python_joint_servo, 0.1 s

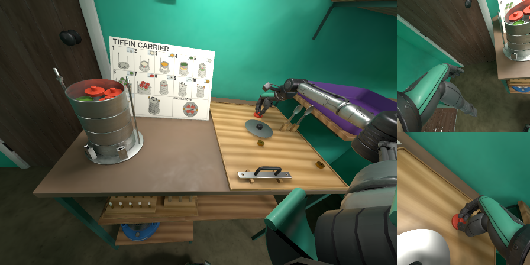R joints 122 89 -114 63 91 -48 4, 494 -721 32, 0 1 -100, 87 -49 -1, 8, tips 15 34 124, 24 57 126, 6 57 126, -10 40 66, -22 39 60. L joints 104 72 -52 127 82 -97 51, 458 244 246, 0 0 -100, -100 0 0, 96, tips 15 12 123, 21 -106 124, 4 -106 125, -13 -107 122, -28 -104 102. Torso joints 150. Base. Head -35 29. Camera 184 -52 395, 57 -50 -65, -56 -82 14
right.servo_j([2.134, 1.552, -1.984, 1.097, 1.585, -0.842, 0.072])
right.gripper.move(0.008)
right.move_thumb(0.015, 0.034, 0.124)
right.move_index(0.024, 0.057, 0.126)
right.move_middle(0.006, 0.057, 0.126)
right.move_ring(-0.010, 0.040, 0.066)
right.move_little(-0.022, 0.039, 0.060)
left.servo_j([1.810, 1.259, -0.915, 2.216, 1.431, -1.701, 0.884])
left.gripper.move(0.096)
left.move_thumb(0.015, 0.012, 0.123)
left.move_index(0.021, -0.106, 0.124)
left.move_middle(0.004, -0.106, 0.125)
left.move_ring(-0.013, -0.107, 0.122)
left.move_little(-0.028, -0.104, 0.102)
torso.move(0.150)
base.move(0.000, 0.000, 0.000)
head.move(-0.613, 0.513)

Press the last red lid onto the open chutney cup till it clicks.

right.servo_j([2.164, 1.575, -1.937, 1.161, 1.520, -0.908, 0.108])
right.gripper.move(0.005)
right.move_thumb(0.015, 0.032, 0.124)
right.move_index(0.024, 0.051, 0.125)
right.move_middle(0.006, 0.051, 0.125)
right.move_little(-0.021, 0.040, 0.060)
left.servo_j([1.810, 1.261, -0.914, 2.216, 1.432, -1.700, 0.883])
head.move(-0.611, 0.513)
